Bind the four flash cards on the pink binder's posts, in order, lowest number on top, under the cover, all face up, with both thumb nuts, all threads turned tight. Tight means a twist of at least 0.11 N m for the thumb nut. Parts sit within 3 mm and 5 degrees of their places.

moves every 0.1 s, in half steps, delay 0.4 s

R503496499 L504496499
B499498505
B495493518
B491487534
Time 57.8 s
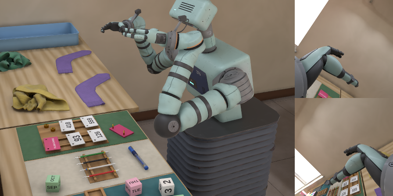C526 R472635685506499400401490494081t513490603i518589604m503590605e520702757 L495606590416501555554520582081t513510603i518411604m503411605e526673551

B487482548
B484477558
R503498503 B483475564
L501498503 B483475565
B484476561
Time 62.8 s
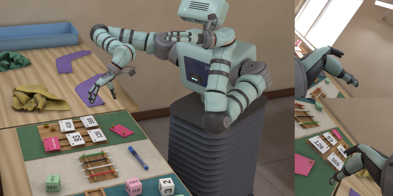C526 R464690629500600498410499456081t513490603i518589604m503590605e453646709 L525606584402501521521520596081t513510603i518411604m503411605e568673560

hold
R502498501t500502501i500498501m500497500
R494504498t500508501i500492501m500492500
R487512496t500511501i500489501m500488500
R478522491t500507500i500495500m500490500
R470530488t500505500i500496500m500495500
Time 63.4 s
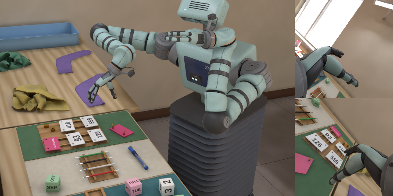C526 R464691630500600500409500459081t513490603i518589604m503590605e453646708 L525606584402501521521520596081t513510603i518411604m503411605e568673560

R463538486t500504500
R459542484t500517500i500488500m500495499
R466538489t500502500i500501500m500499500
R475530492t500497500i500501500
R485522493t500493500
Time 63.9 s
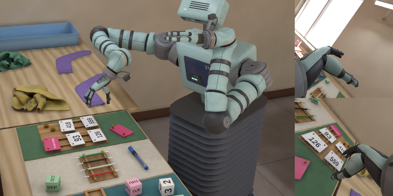C526 R458696628500600500409500459066t513500604i518579605m503577605e453649708 L525606584402501521521520596081t513510603i518411604m503411605e568673560

R492514497
R498508499
R502504501
hold
hold
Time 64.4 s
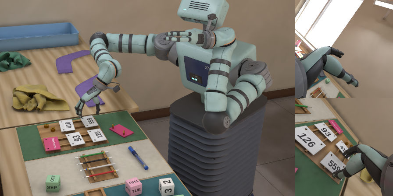C526 R449707625500600500409500459060t513504605i518576606m503576605e453656708 L525606584402501521521520596081t513510603i518411604m503411605e568673560

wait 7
R504494499
hold
hold
R504496501500502500500
hold
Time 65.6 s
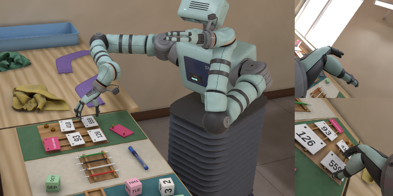C526 R449708625500600500409500459061t513503605i518576606m503576605e453657708 L525606584402501521521520596081t513510603i518411604m503411605e568673560

R502498501
R500508500
R499518502
R501520503
R502516501
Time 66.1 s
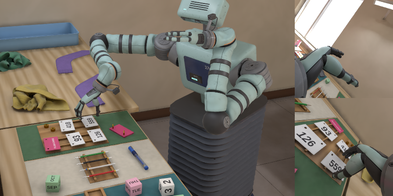C526 R449708625500600500409500460061t513503605i518576606m503576605e453657708 L525606584402501521521520596081t513510603i518411604m503411605e568673560

R502510501
R502506501
R502502501
hold
hold
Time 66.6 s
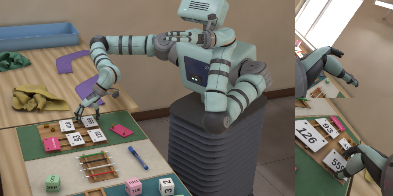C526 R449713625500600500409500460061t513503605i518576606m503576605e453660708 L525606584402501521521520596081t513510603i518411604m503411605e568673560

Rt500501500m500498500
Rt500504500i500497500m500495500
hold
Rt500504500i500497500m500495500
Rt500504500i500497500
Rt499500500i500497500m500499500
Rt500498500i500497500
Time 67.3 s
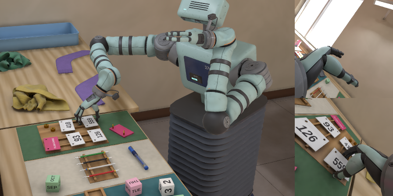C526 R449714625500600500409500460058t513504605i518575606m504574605e453660708 L525606584402501521521520596081t513510603i518411604m503411605e568673560

Rt500503500i500500499m500498500
Ri500501500
R504490501
R504482501t500504500i500499500m500498500
R504472499497500501500
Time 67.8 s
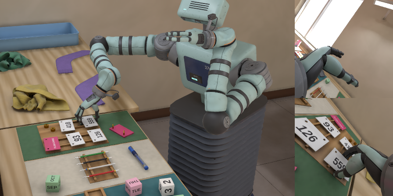C526 R449714625500600500409500460053t513505605i518571606m504571605e453660708 L525606584402501521521520596081t513510603i518411604m503411605e568673560

R509462497497498503500t500503500
R527460494491492508500m500497499
R546466488485486512500
R566480480485480514500
R580490474487476513500
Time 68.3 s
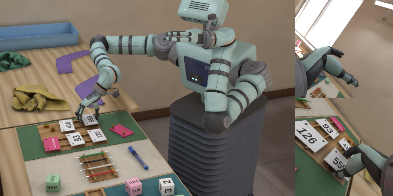C526 R449711625500600499409500459051t513507605i518571605m503571606e453659708 L525606584402501521521520596081t513510603i518411604m503411605e568673560

R588496470498472506500t500503500i500498500m500499500
R587498468509472499500
R575498472513476494500m500499500
R560500478516482490500t500503500
R546506483514488490500
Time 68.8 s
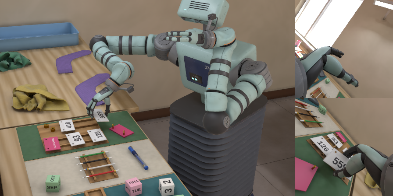C526 R460704621491599489415487449049t513508605i518571605m503568605e453660705 L525606584402501521521520596081t513510603i518411604m503411605e568673560

R532510487511494491500i500497500
R519512494t500503500
R511512499501498498500
R504510501
R501506503t500504500m500499500
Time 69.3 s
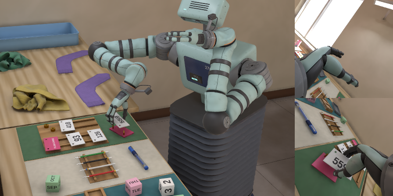C526 R481705613497600497428496431048t513508605i518571605m503568605e453662690 L525606584402501521521520596081t513510603i518411604m503411605e568673560

hold
R502498501
hold
hold
hold
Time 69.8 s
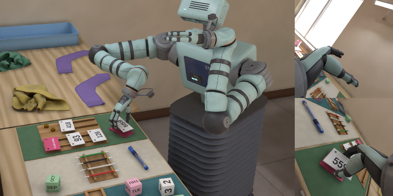C526 R483709612500600500429500429048t513508605i518570605m503567605e454664688 L525606584402501521521520596081t513510603i518411604m503411605e568673560

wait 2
R500486500
R497476503
R487474508494504504500
R475478513489508509500
R460486520484514510500
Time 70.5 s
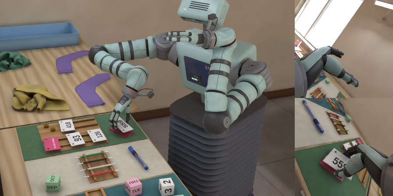C526 R483709612500600500429500429047t513509605i518570605m504567605e454664688 L525606584402501521521520596081t513510603i518411604m503411605e568673560

R443492525484518511500
R427494530487524506500
R418496532494530500500
R418498530504530493500e500476538
R426502526513524487500t501503499
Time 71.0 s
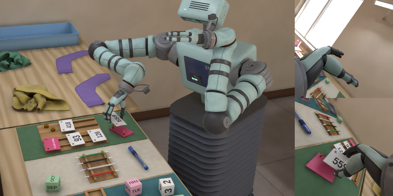C526 R475704615493599491424489436047t513509605i518570605m504567605e453662694 L525606584402501521521520596081t513510603i518411604m503411605e568673560

R441506518516518489500
R458514513516512490500
R476522509508506494500
R490524505t501502500i500499500
R497520503
